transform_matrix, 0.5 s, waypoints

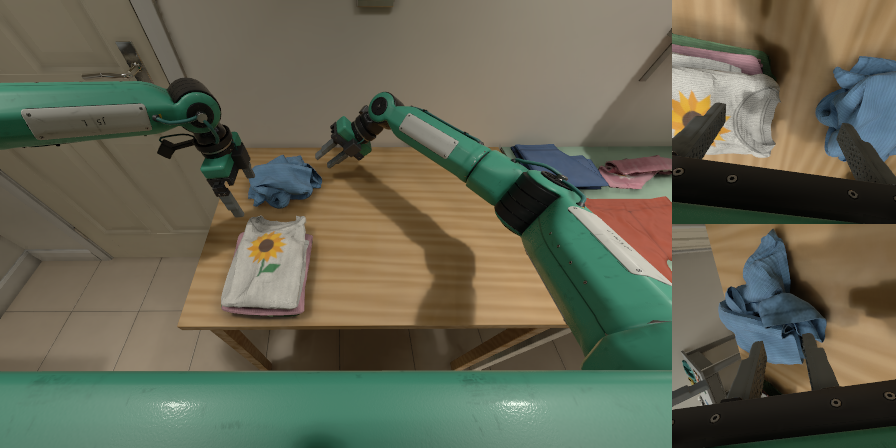R 735 29 90, 0 73 -69, 6 -69 -72, 36. L 563 209 139, 0 -13 -99, 100 -2 0, 110. Base. Head 0 53. Camera 130 1 593, 60 0 -80, 0 -100 0
right matrix: 0.998 0.065 -0.002 0.735 0.046 -0.686 0.726 0.029 0.046 -0.724 -0.688 0.090; gripper: 0.036
left matrix: 0.020 1.000 0.001 0.563 0.991 -0.020 -0.133 0.209 -0.133 0.003 -0.991 0.139; gripper: 0.110
base: 0.000 0.000 0.000
head: -0.001 0.921

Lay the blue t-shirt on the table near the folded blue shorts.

right matrix: 0.999 0.037 -0.004 0.724 0.024 -0.566 0.824 0.055 0.028 -0.823 -0.567 0.068
head: -0.003 0.921
